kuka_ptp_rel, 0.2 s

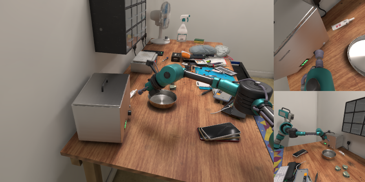R joints 119 84 -84 61 -80 44 0, 537 -600 126, 73 -17 -67, -38 -91 -18, 40. Torso joints 293. Camera 356 98 554, 23 -83 -50, -96 -27 0

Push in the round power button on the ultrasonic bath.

PTP_REL {A1 -11.67, A2 0.13, A3 -1.74, A4 -1.92, A5 22.93, A6 -15.72, A7 -18.11}
